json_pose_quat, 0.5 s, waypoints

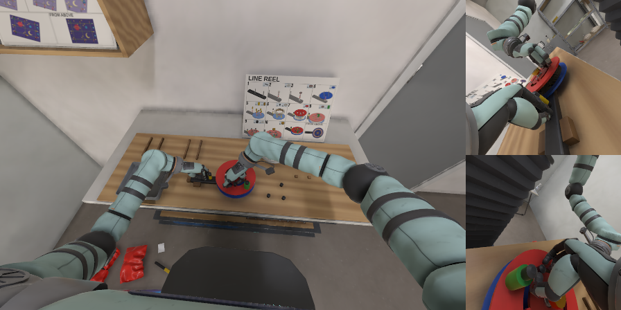R 404 31 68, -1 3 -100, -50 86 3, 11, tips 14 23 91, 14 56 92, 6 37 62. L 442 162 40, 8 -28 -96, -24 93 -29, 0, tips 12 -40 102, 18 -43 106, 4 -42 104. Base. Camera 94 6 658, 61 6 -79, 8 -100 0
{"right": {"position": [0.404, 0.031, 0.068], "rotation": [0.002, 0.261, -0.965, -0.015], "gripper": 0.011, "thumb": [0.014, 0.023, 0.091], "index": [0.014, 0.056, 0.092], "middle": [0.006, 0.037, 0.062]}, "left": {"position": [0.442, 0.162, 0.040], "rotation": [0.023, -0.128, 0.981, -0.144], "gripper": 0.000, "thumb": [0.012, -0.040, 0.102], "index": [0.018, -0.043, 0.106], "middle": [0.004, -0.042, 0.104]}, "base": [0.000, 0.000, 0.000]}

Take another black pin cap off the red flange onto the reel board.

{"right": {"position": [0.404, 0.031, 0.060], "rotation": [-0.021, 0.261, -0.965, -0.007], "gripper": 0.009, "thumb": [0.015, 0.024, 0.091], "index": [0.015, 0.055, 0.092]}, "left": {"position": [0.441, 0.161, 0.025], "rotation": [0.017, -0.129, 0.982, -0.139], "thumb": [0.013, -0.044, 0.100], "index": [0.017, -0.035, 0.103], "middle": [0.004, -0.038, 0.103]}}
